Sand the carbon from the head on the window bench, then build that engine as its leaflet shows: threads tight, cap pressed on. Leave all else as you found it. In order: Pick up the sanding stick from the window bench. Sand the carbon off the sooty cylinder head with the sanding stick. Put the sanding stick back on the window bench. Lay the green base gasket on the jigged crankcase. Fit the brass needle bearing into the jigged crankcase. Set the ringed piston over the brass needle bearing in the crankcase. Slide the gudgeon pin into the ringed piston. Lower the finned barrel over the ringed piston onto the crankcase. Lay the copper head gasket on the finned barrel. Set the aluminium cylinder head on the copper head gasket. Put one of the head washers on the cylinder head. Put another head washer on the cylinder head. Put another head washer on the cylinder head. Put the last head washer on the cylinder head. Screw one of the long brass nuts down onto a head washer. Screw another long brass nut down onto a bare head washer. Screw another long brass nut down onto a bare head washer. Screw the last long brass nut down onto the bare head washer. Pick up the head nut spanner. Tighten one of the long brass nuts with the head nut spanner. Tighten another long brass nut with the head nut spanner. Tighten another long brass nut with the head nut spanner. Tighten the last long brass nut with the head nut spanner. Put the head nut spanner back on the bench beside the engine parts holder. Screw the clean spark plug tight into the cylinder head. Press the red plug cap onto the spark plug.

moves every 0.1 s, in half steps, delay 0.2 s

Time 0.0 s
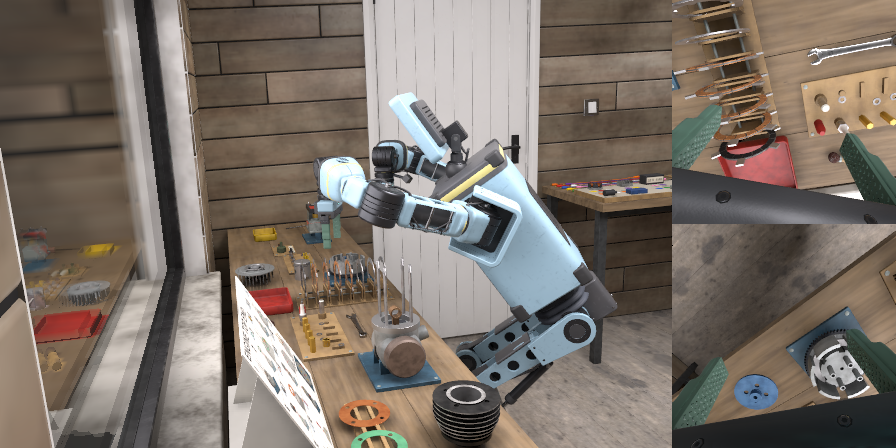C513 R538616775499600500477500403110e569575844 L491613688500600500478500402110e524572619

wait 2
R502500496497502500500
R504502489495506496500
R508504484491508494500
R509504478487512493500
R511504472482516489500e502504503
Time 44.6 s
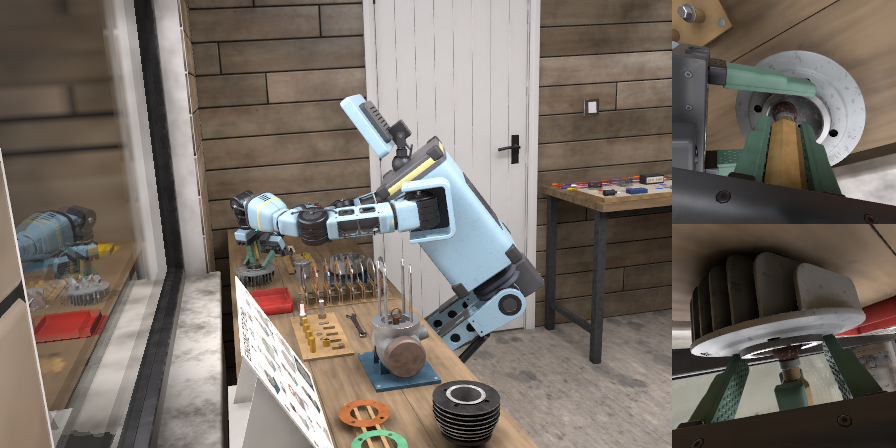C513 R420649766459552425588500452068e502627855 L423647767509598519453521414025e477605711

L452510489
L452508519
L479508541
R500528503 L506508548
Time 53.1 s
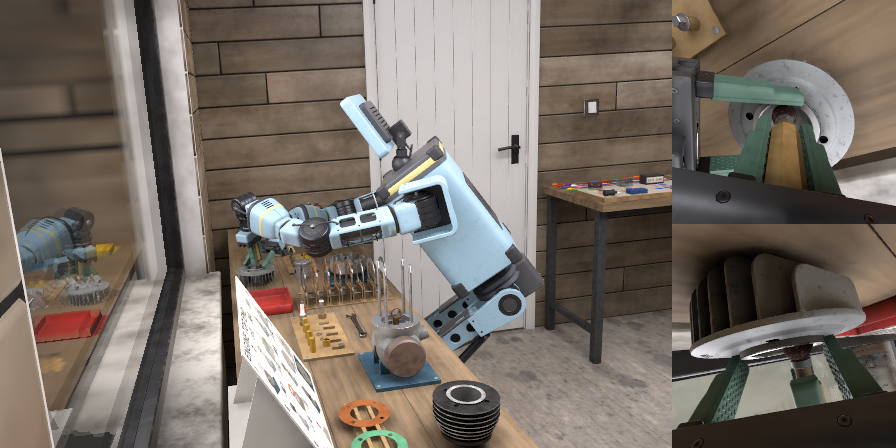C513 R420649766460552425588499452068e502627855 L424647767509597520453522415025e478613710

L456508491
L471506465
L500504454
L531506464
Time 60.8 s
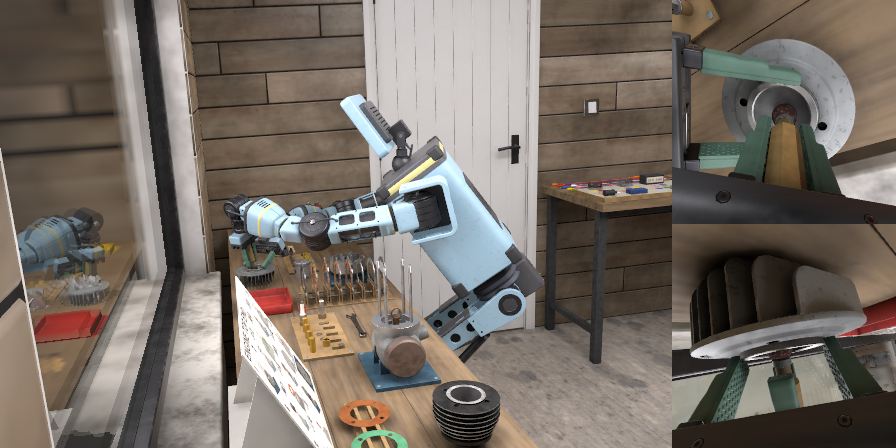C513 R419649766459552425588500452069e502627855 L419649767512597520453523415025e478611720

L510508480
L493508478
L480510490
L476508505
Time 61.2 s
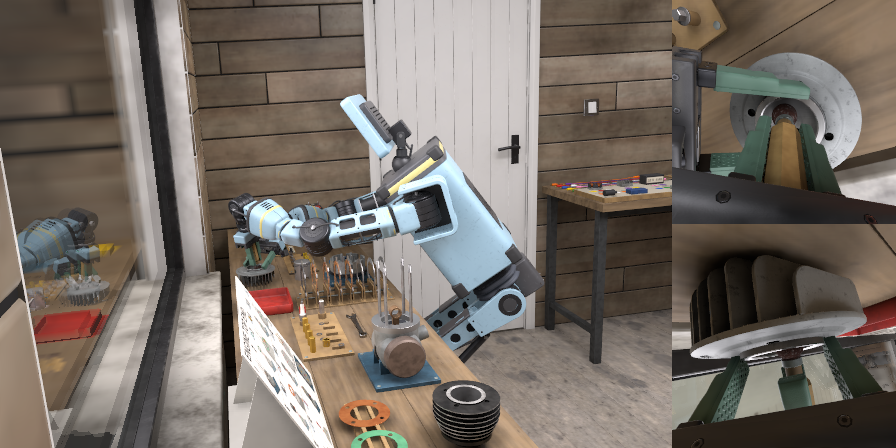C513 R419649766459552425588500452069e502627855 L422648766511597520453523415025e479615716

L488506517
L504506522
L517506512
L521508494
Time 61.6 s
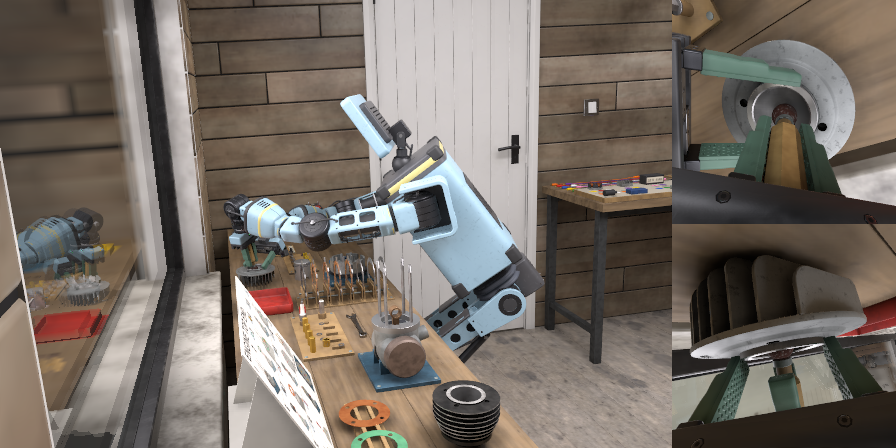C513 R419649766459552425588500452069e502627855 L419649767512597520453524415025e478611720

L508510481
L493508478
L487510490
L485508507
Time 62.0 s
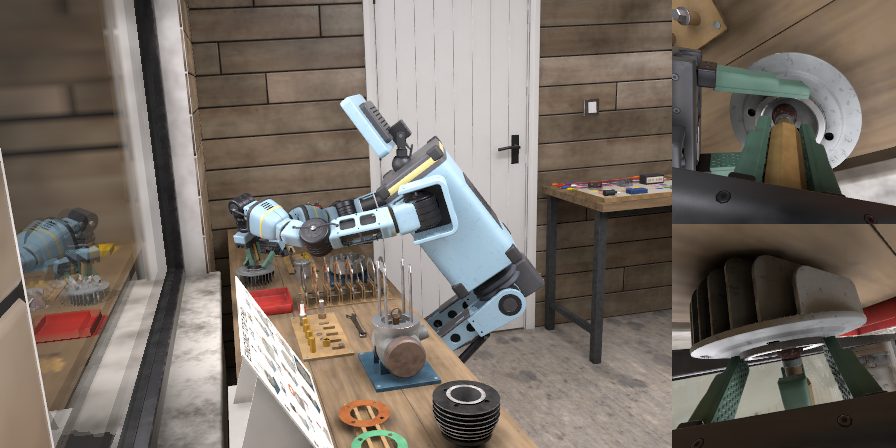C513 R419649766459552425588500452069e502627855 L422648766511597521452523415025e479615716

L489506508
hold
hold
L499480498
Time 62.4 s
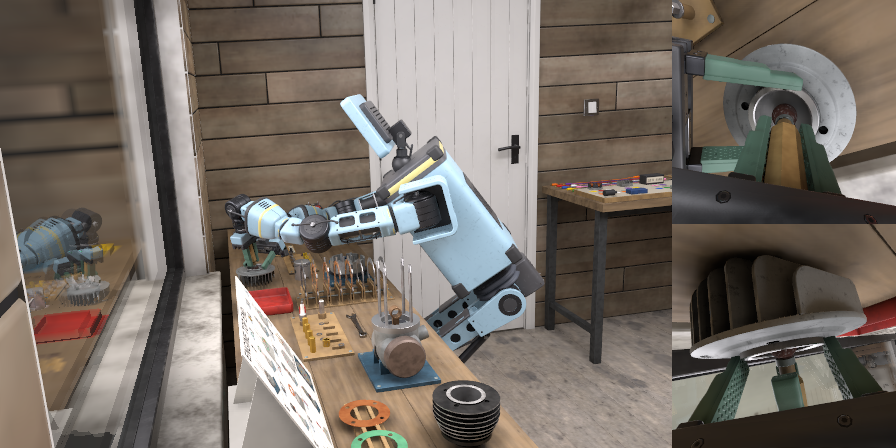C513 R419649766459552425588500452069e502627855 L420649766512597520453523415025e478613719

L499456498500498503500
L492436493
L487432487
L485432487
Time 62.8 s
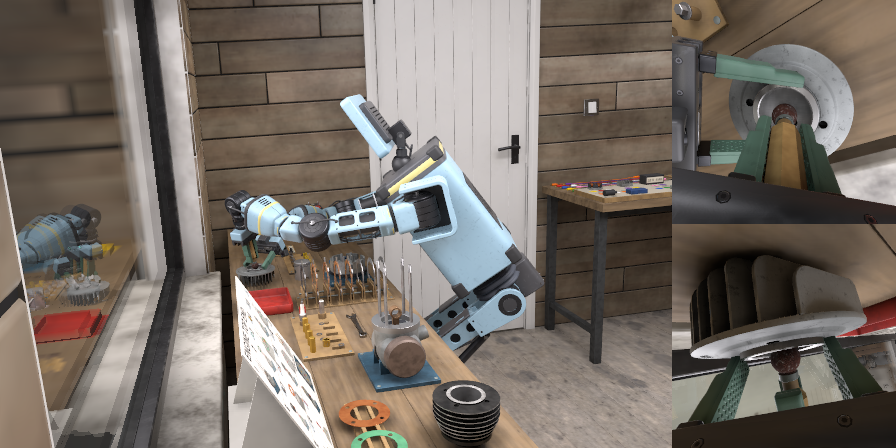C513 R419649766459552425588500452069e502627855 L420644766511597520453523415025e478611718

L485436487
L486448488
L490464490
L494482495
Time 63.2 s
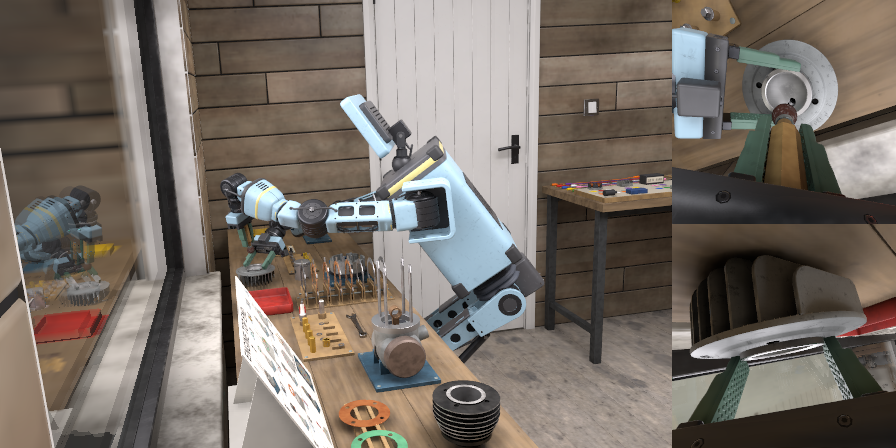C513 R419649766459552425588500452069e502627855 L417629763511597520453523415025e477599721

hold
hold
hold
L497502500
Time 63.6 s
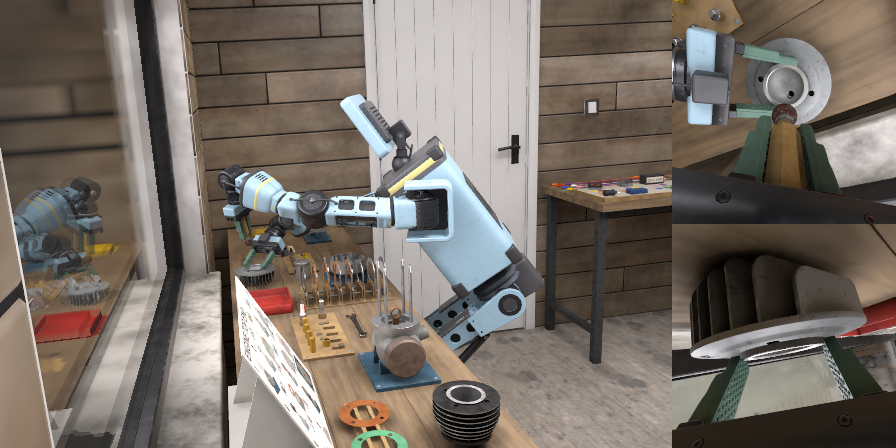C513 R419649766459552425588500452069e502627855 L416623762511597520453523415025e477594722

L497506500
L501524504
L507546510
L508556511
L508558511
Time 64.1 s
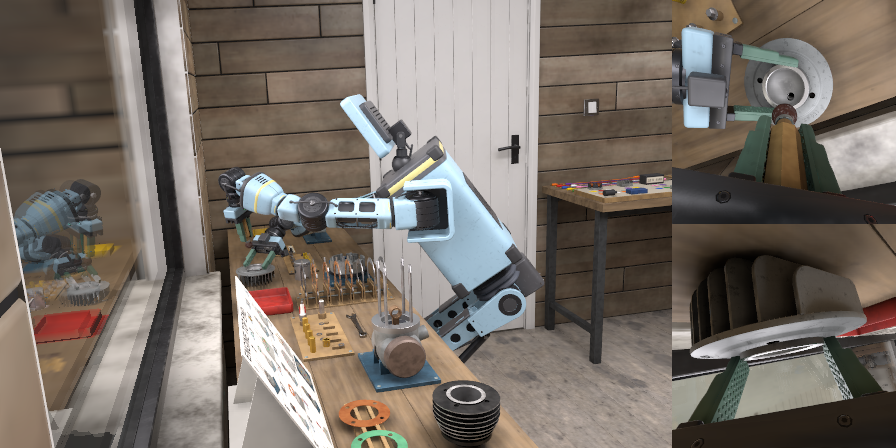C513 R419649766459552425588500452069e502627855 L417627763510597520453522415025e477596722

L508558514
L507556512
L505546506
L502538503
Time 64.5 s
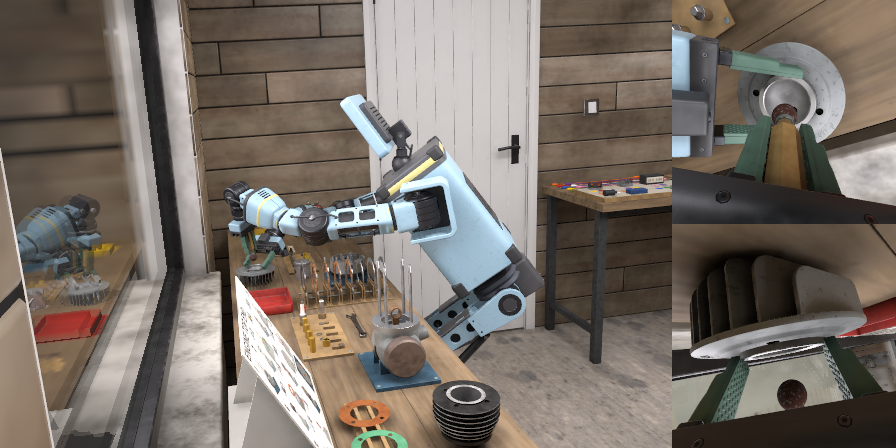C513 R419649766459552425588500452069e502627855 L419639765510597520453523415025e477607719

L498534501
L497530500
L497520500
hold
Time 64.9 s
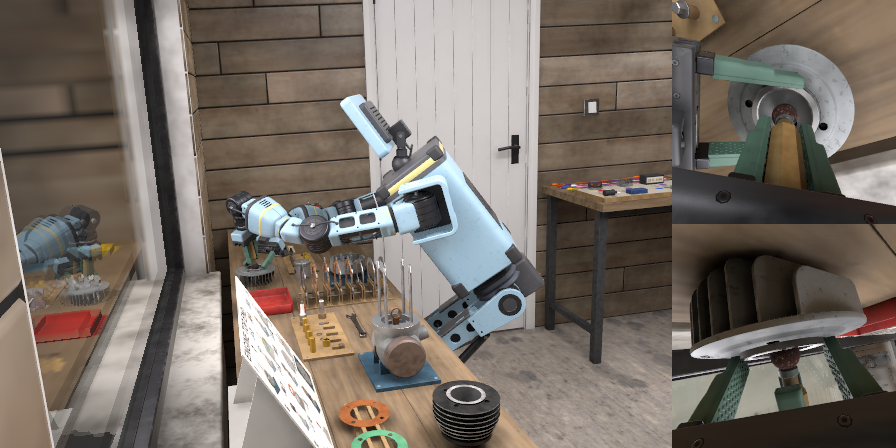C513 R419649766459552425588500452069e502627855 L420647766511597520453523415025e478613718

hold
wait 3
L496504501
hold
hold
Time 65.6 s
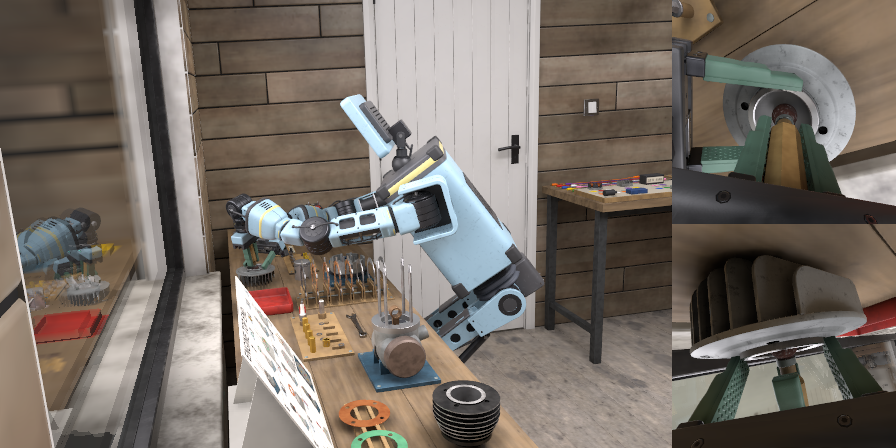C513 R419649766459552425588500452069e502627855 L420649766511597520453523415025e478614718

hold
L493504498
L490506497
L489508496
L489508496
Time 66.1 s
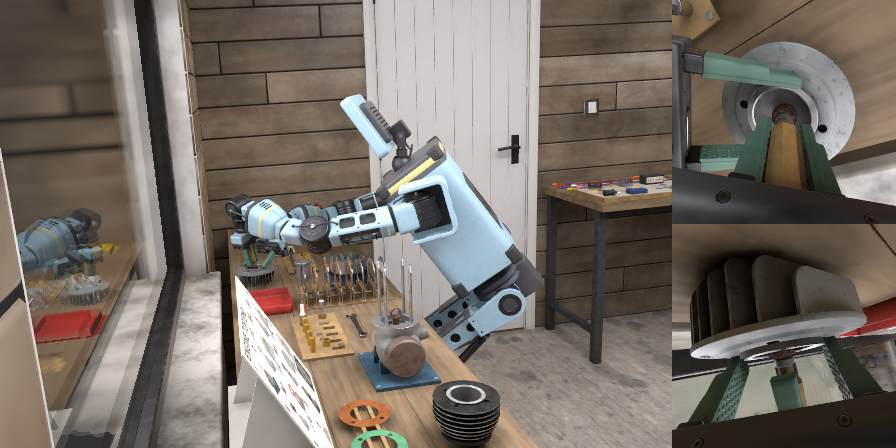C513 R419649766459552425588500452069e502627855 L419649766511597520453523415025e478614719

L503508490
L515510486497500500500
L520510497
L515510513
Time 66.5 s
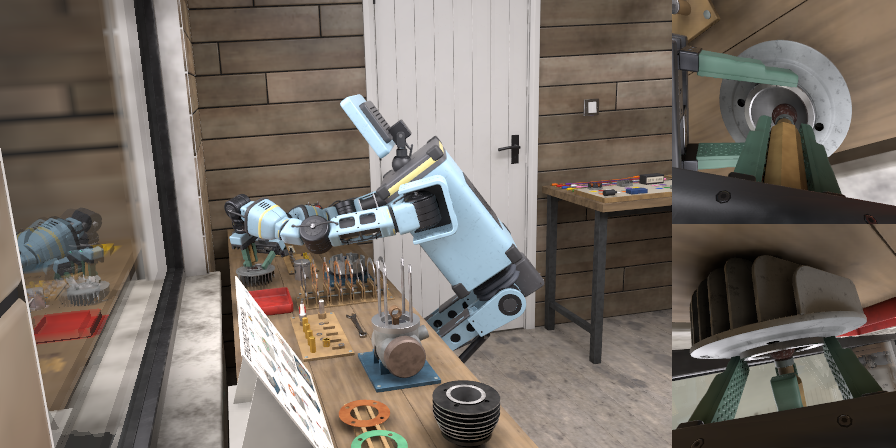C513 R419649766459552425588500452069e502627855 L419649765510597520453523415025e478613718

L500510520
L483510518
L478510501
L482508483
